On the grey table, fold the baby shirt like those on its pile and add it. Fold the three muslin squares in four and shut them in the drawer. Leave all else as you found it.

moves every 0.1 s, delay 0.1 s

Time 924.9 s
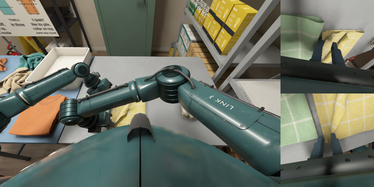C553 R464628301523595520597476498020e523560303 L464627332549585482587451506023e392574282 E500553

R496492500499499508500 L495493501500499508500
R501486500499498507507 L498487502499498509504
R504479500498497507500 L500481502499498511500
R505476500498497507505 L500478503500497513504
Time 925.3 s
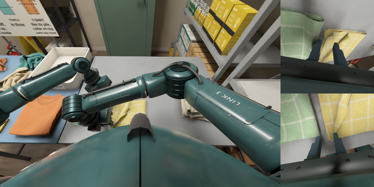C553 R464622301514597518599486501030e529558306 L463622333539591483592462508030e393571285 E500553

R506476500498497507500 L500479503500497513500e507485516
R507478500498496507500 L500482502499497511500e507486515
R512483500499493505500 L501486502500496509500
R517487499500490503500 L503491502501495507500
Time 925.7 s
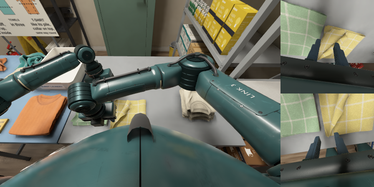C553 R468612301503599517600496509035e539554310 L463614334524596484597478513034e395565291 E500553

R524490498500487502500 L506493501502494506500
R532491498500486502505 L509493501502494505506
R539491497501484503500 L511493502502494505500
R543491496501483503500 L513494502502494505503
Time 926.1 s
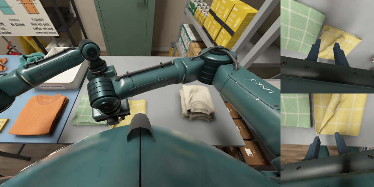C553 R481608300495598517596500530040e555552313 L466611334517598488597486522040e398564294 E500553

R546492496501483502497e557489499 L514495502502495505500
R548493496501483502500e559489493 L515496502501495504500
R548494495500484502500e560491487 L515496502501495504500
R547494496500485502500e560491481 L514495502502496504500
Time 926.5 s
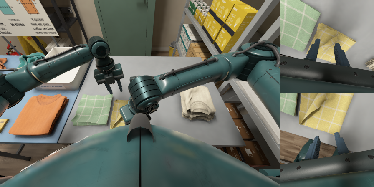C553 R501605298486598517585503553037e580548310 L473609335511599492595492529037e404563299 E500553

R543495496501486502500e557491477 L513496502502496504500
R538495496501487502500 L512497502501496503503
R532496497500489502506 L510498501501497502500
R524497498500491501500 L507498501501498502500
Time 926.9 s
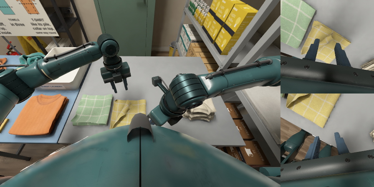C553 R518603297480597515573505568038e603545299 L478607336507600494594496534040e409562302 E500553

R513498499 L504499500
R505499500500499500497
R500500500 L500500500
hold
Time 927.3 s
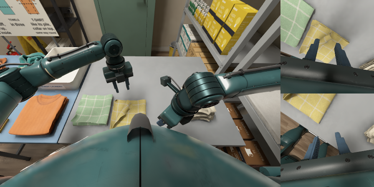C553 R521602296479597514570505571040e608544296 L479607336506600495594497535040e411562303 E500553

hold
hold
L502502497501496501500
L503504494502491503504
L505505490503488504500
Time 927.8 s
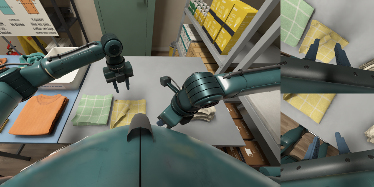C553 R521602296479597514570505571040e608544296 L479608335504600496591498541041e411563303 E500553

L505505489504487504500
L506505487504485504500
L507505487504484505500
L507506486505483506500
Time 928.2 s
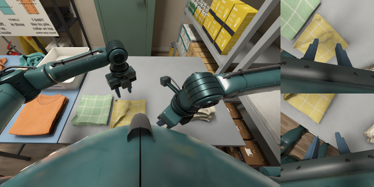C553 R521602296479597514570505571040e608544296 L482610330499600502582500557044e414565303 E500553

L507507485505482506500e511501504
L507508485504482505503e512496506
L507507486504482505500e513491508
L507507486505483505497e514490508
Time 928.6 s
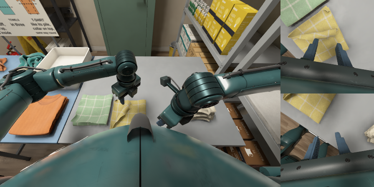C553 R521602296479597514570505571040e608544296 L485613323488599508562502579047e418564305 E500553

L507508487504484505500e515491508
L506508488503486505500e515490508
L506508489503488504500e513493506
L505508491503490503500e511499503
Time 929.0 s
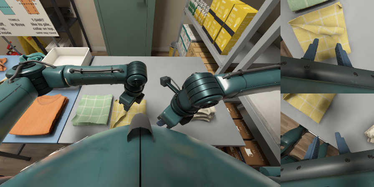C553 R521602296479597514570505571040e607544296 L488617318479597510544500590044e425560308 E500553

L504508492502493502500e509503501
L504509494501496501504
L503509496
L502511497
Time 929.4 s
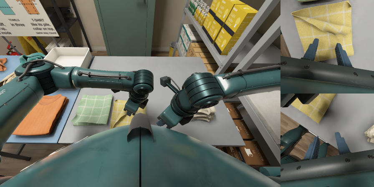C553 R521602296479597514570505571040e607544296 L490620316476597510537499593048e428562309 E500553

L502511498499500500497
L503512498
L502512498500500500500
L501511498
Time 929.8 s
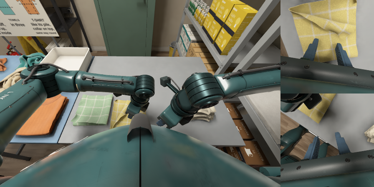C553 R521602296479597514570505571040e607544296 L491625315476597509537500593045e429565308 E500553

L501509499
L501507500
L500505500
L497504501
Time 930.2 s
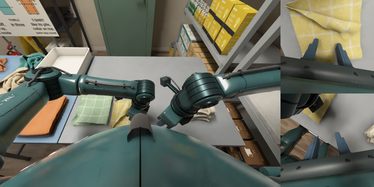C553 R521602296479597514570505571040e608544296 L491629314476597510537500593045e430566307 E500553

L495503502
L493502503
L492501503
L492501504
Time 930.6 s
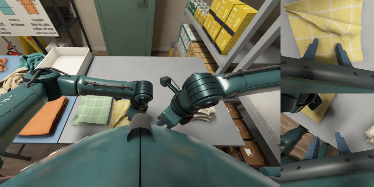C553 R521602296479597514570505571040e608544296 L488630315476597510537500593045e427566307 E500553

L493501505500500500503
L492500505
L491500506500500500496
L490500507
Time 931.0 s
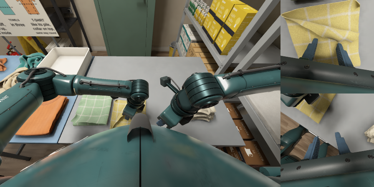C553 R521602296479597514570505571040e608544296 L485630318476597510537500593047e424566306 E500553

L490500507
L490499507
L490500507
L491500507
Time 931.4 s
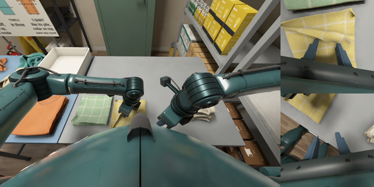C553 R521602296479597514570505571040e608544296 L480630321476597510537500593044e420564306 E500553

L492500506500500500497
L493500505
L495500504
L497500503
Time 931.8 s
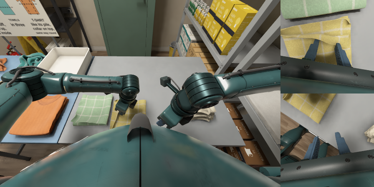C553 R521602296479597514570505571040e608544296 L477630323476597510537500593041e417564305 E500553

hold
hold
L500500500500500500504
L500500500501500500500
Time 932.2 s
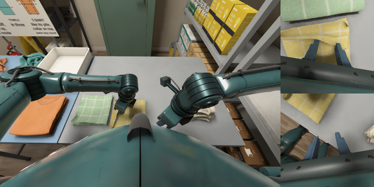C553 R521602296479597514570505571040e608544296 L477630323476597510537500593042e417564305 E500553

L499499502504500498496
L498498503507501497500
L497498504510502496500
L496498506512502495497
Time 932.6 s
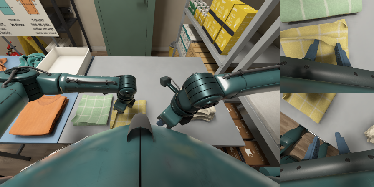C553 R521602296479597514570505571040e608544296 L476630324479596517538492592041e414563304 E500553

L496498506511501495500
L496498507508501497500
L496499507504501498500
L495500507
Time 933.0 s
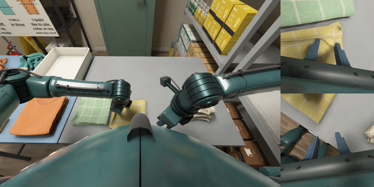C553 R521602296479597514570505571040e607544296 L474629327485594531539476589038e409563302 E500553

L495500507501500500500
L495500508501500500505
L495500508500500500500
L495500508
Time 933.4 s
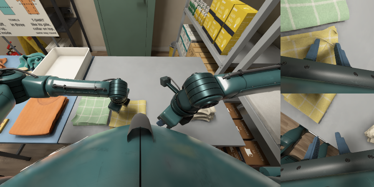C553 R521602296479597514570505571040e608544296 L472629331485594532539476589043e407562301 E500553

L495500508500500500497
L495500508
L494500507
L494500507
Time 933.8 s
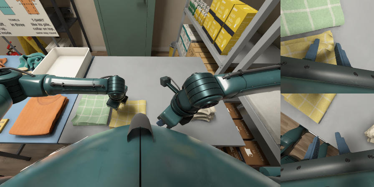C553 R521602296479597514570505571040e608544296 L470629334485594532539476589040e406561300 E500553

L494500508
L494500508
L494499507
L495499507
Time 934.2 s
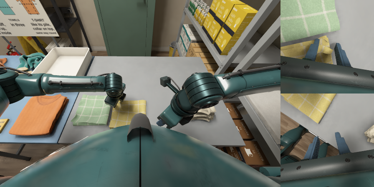C553 R521602296479597514570505571040e608544296 L467629337485594532539476589040e404560300 E500553

L496499507
L496497507e500494502
L496492507
L497486506
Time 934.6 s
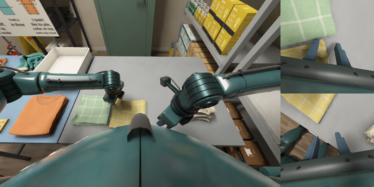C553 R521602296479597514570505571040e608544296 L465627340485594532539476589040e404558300 E500553

L498483504
L500482503499501500504
L502483500497504500500
L504482499496508499500
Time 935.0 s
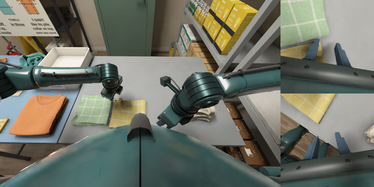C553 R521602296479597514570505571040e608544296 L465620341486594531540477589044e403554301 E500553

L507482497494512498500
L509482496492515498500
L509483496491516498500
L509484496491516498500
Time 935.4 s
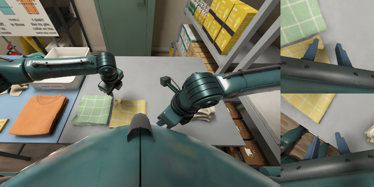C553 R521602296479597514570505571040e608544296 L468612340494597524556484582044e402550301 E500553

L508487496493514498500
L506490497494511498500
L503494499497506499500
L501498500499502500500
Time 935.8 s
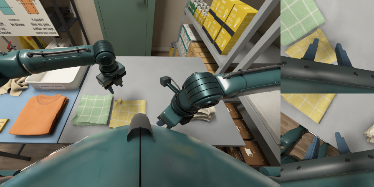C553 R521602296479597514570505571040e608544296 L471607339500599514570490571044e402548302 E500553

hold
hold
L502502499499497498497
L504504498498494497490
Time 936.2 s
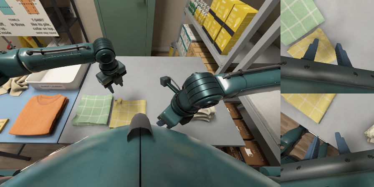C553 R521602296479597514570505571040e608544296 L472607338501599513568489573038e402548302 E500553

L505506498498492496495
L506507498498491495500
L507507497497490495500
L508507497497489494492
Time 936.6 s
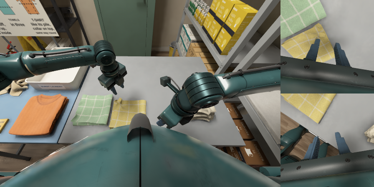C553 R521602296479597514570505571040e608544296 L475610337507599510556488582037e402551301 E500553

L509507497497488494500
L509508496497488494494
L509509496497488493500
L509509497497488493496e498506497
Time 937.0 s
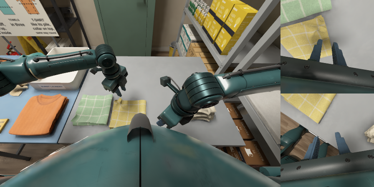C553 R521602296479597514570505571040e607544296 L478614336514599508542487590026e402555300 E500553

L508509497497488494500
L508509497497489494496
L507509497497490494500
L506509497497491495496
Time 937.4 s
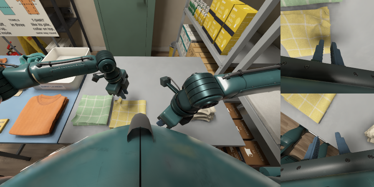C553 R521602296479597514570505571040e608544296 L481618335522597506525488596018e402558299 E500553

L505509497498493496500
L504509498499494497500
L503509499499496498500
L501508499
